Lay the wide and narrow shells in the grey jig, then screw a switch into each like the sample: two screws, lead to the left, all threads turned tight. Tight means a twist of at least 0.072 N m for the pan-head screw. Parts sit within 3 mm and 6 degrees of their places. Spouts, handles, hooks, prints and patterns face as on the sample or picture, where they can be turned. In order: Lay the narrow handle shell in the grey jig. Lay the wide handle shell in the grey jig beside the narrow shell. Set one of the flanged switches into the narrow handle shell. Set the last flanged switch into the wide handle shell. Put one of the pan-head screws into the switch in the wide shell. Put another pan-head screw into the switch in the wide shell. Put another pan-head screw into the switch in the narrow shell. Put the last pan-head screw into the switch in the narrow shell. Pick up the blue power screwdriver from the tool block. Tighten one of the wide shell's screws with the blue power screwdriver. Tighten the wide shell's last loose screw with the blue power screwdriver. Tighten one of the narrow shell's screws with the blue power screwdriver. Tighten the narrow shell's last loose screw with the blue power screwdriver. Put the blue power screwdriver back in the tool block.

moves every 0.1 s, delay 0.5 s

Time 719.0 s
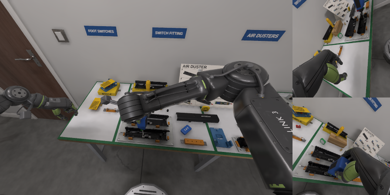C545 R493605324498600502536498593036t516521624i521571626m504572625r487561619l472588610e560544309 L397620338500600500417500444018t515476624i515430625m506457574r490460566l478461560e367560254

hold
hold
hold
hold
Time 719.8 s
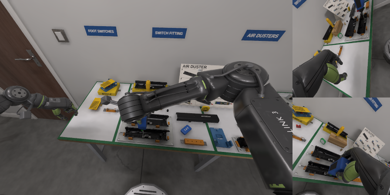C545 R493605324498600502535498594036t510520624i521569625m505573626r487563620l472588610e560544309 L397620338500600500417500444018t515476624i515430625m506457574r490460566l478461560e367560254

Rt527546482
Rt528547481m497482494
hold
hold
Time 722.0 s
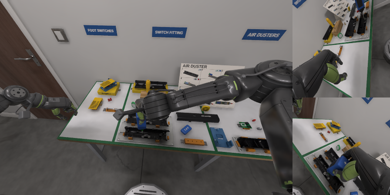C545 R493605322497600501470498595034t526523624i520573626m502571625r488557618l472588610e578541304 L397619338500600500417500444018t515476624i515430625m506457574r490460566l478461560e366559253

R502498499500497500500
R501498499500494500500t498541482i501471490
Rt497541483r500503501
R501498499500501500500
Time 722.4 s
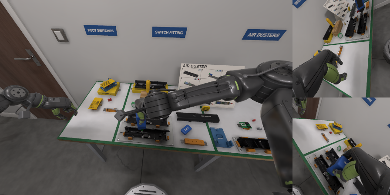C545 R493605322498600501468499595034t526523624i519573626m503571625r488557618l472588610e578541304 L397619338500600500417500444018t515476624i515430625m506457574r490460566l478461560e366559253

R501497499500505500500t496541483
R500497499500507500500
R501496499500508500500t496541482r500501500
R501496499500508500500
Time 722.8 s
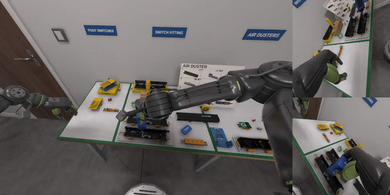C545 R493605322498600500464499593034t525523624i519573626m502571625r488557618l472588610e580542304 L397619338500600500417500444018t515476624i515430625m506457574r490460566l478461560e366559253

R501495499501507500500t496541482m502485494r501499500
R501495499501505500500
hold
hold
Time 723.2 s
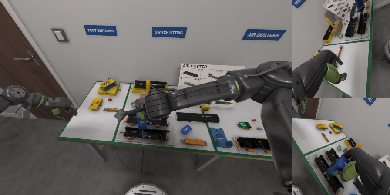C545 R493604322498600500469499595035t522523624i520573626m502571626r488559619l472588610e578541304 L397619338500600500417500444018t515476624i515430625m506457574r490460566l478461560e366559253

hold
R501496498
R501493498
R501489499t498542483i499473491m500483494
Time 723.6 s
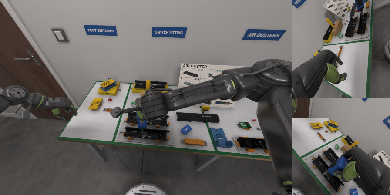C545 R493603322498600501478499598035t519522624i520573626m503572626r488560619l472588610e575541305 L397619338500600500417500444018t515476624i515430625m506457574r490460566l478461560e366559253

R503487499500502501500
R507490498500509501500e498493500
R511495497500515500500e494493501
R513498497500518500500e492496501
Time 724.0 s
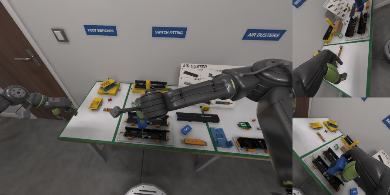C545 R493603322498600501479499598035t518522624i521572626m504572626r488560619l472588610e575541305 L397619338500600500417500444018t515476624i515430625m506457574r490460566l478461560e366559253

R514501497500518501500e493501501
R513500497500518501500e495502502
R513501497499519500500e493503503
R512503498500519500500e491503503
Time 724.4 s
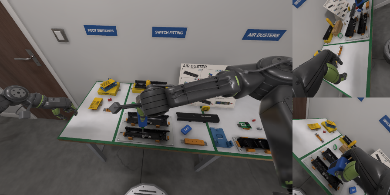C545 R494599322497600501485499599036t517522624i520572626m503572626r487560619l472588610e576539304 L397620338500600500417500444018t515476624i515430625m506457574r490460566l478461560e366560253

R511504498500517500500t498543482e491502502
R507502498500511500500
hold
hold
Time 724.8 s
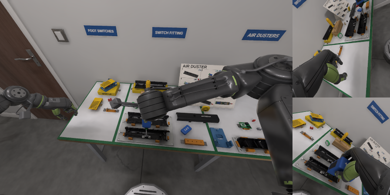C545 R500600321497600502512498599036t516521624i520572626m503572626r487560620l472588610e574538305 L397620338500600500417500444018t515476624i515430625m506457574r490460566l478461560e366560253

hold
R502501499
R502503499
R502503499
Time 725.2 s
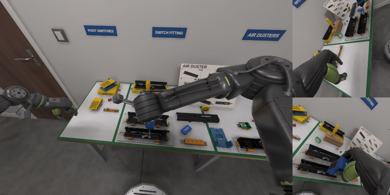C545 R504602321497600502535499594036t515521624i520572626m503573626r487561620l472588610e571539306 L397620338500600500417500444018t515476624i515430625m506457574r490460566l478461560e366560253

R501502499
R501501499
R501501499
R501501499
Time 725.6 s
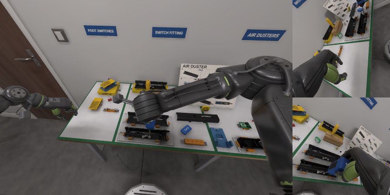C545 R504602321497600502536499593036t514521624i520572626m503573626r487561620l472588610e571540306 L397620338500600500417500444018t515476624i515430625m506457574r490460566l478461560e366560253

hold
hold
R501503499
R501504499
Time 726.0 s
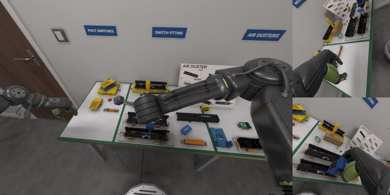C545 R504604321497600502536499593036t514521624i520572626m503573626r487561620l472588610e571541306 L397620338500600500417500444018t515476624i515430625m506457574r490460566l478461560e366560253

R501505498
R501506498
R501507498
Rt501542482r501496499
R502508498
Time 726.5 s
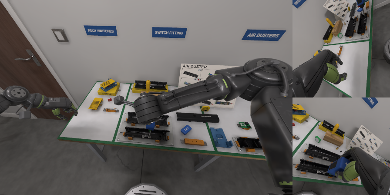C545 R504604322497600503536498593036t514521624i520571625m503573626r487561620l472588610e571541306 L397620338500600500417500444018t515476624i515430625m506457574r490460566l478461560e366560254

hold
R502508498
hold
R501509498t507544481m501485495r501498501
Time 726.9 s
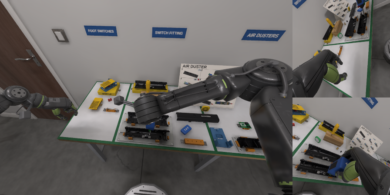C545 R504604322497600503536498593036t514521624i520571625m503573626r487561619l472588610e571541307 L397620338500600500417500444018t515476624i515430625m506457574r490460566l478461560e366560254

hold
R502509497
Rr501502501
Rr500504501
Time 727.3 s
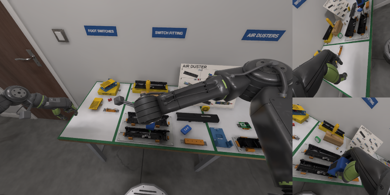C545 R504604322497600503536498593036t513521624i520571625m503573626r487561619l472588610e571541307 L397620338500600500417500444018t515476624i515430625m506457574r490460566l478461560e367560254

hold
Rr501500500
Rr501498500
hold
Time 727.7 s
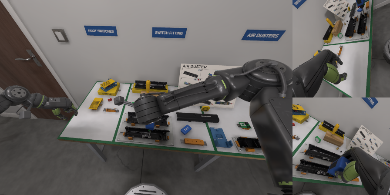C545 R504605322497600503536498593035t517522624i520572625m503572626r487560620l472588610e571542307 L397620338500600500417500444018t515476624i515430625m506457574r490460566l478461560e367560254

R501508498
Rr500501501
hold
R502508497
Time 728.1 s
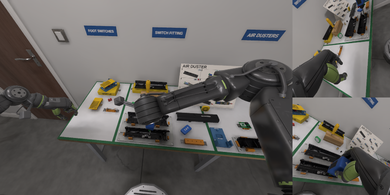C545 R504605322497600503536498593035t517522624i520572625m503573626r487561620l472588610e571542307 L397620338500600500417500444018t515476624i515430625m506457574r490460566l478461560e367560254

hold
Rr501502501
hold
hold
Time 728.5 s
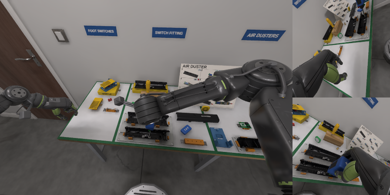C545 R504605322497600503536498593035t517522624i520572625m503573626r487561620l472588610e571542307 L397620338500600500417500444018t515476624i515430625m506457574r490460566l478461560e367560254

Rr501500500
hold
Ri500474492r501498499
Rt508542482r501495499
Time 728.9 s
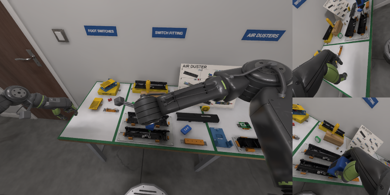C545 R504605322497600503536498593035t517522624i520572625m503573626r487561620l472588610e571542307 L397620338500600500417500444018t515476624i515430625m506457574r490460566l478461560e367560254

Rt517543482i499478493m500481494r501493498
hold
R502506498t519544481m499481494r501493498
hold
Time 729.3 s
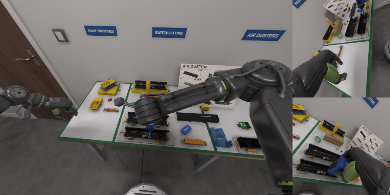C545 R504605322497600503535498594036t513522624i520572625m504574626r487563621l472588610e571542307 L397620338500600500417500444018t515476624i515430625m506457574r490460566l478461560e367560254

Rt520544481i497477493
hold
Rt522544480
hold
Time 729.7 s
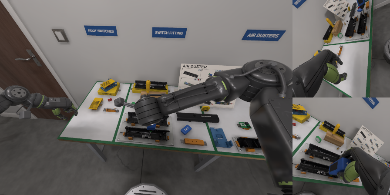C545 R504605322497600503534498594036t507522623i522570625m506575626r487565621l472588610e571542307 L397620338500600500417500444018t515476624i515430625m506457574r490460566l478461560e367560254

hold
R502503498
R502500498499502500500
R502499498499495500500
R502498499500488500500
R501498499500485500500
R501498499500485500500t518545479i499475491m499483494r500499499e514497496
R500498499500484500500r500502500
